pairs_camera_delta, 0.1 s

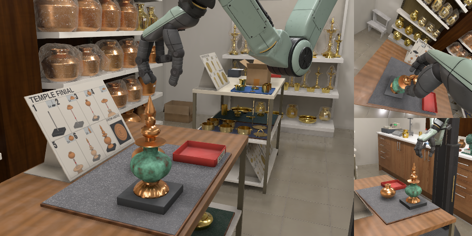R -38 -96 790, -1 97 25, -83 -15 53, 48, tips 20 22 148, 31 90 150, 8 90 149, -13 48 79. Camera 476, 1 -97 -26

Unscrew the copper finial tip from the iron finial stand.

position x=-21 y=-6 z=+41 rotation rx=+0.5 ry=+4.3 rz=+1.2 grip=+1 thumb thumb_x=+0 thumb_y=+0 thumb_z=+0 index index_x=+0 index_y=+0 index_z=+0 middle middle_x=+0 middle_y=+0 middle_z=+0 ring ring_x=+0 ring_y=+0 ring_z=+0
